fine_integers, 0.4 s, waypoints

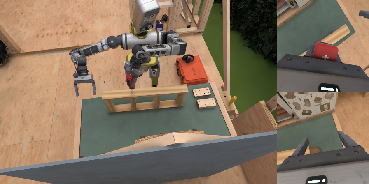R 480 -398 342, 72 0 -69, 0 -100 0, 100. L 465 -104 411, 30 -30 -91, -72 -69 -1, 42. Base. Camera 1096 -63 1317, -52 0 -85, 7 100 -4
48019,-39833,34215,28879,12,12313,9977,46452,-10422,41120,26814,-11434,5991,4176,0,0,0

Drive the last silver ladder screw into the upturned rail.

48291,-39909,34038,28904,6,12275,9977,46716,-10680,38674,26802,-11767,5563,2030,-1,-3,-4
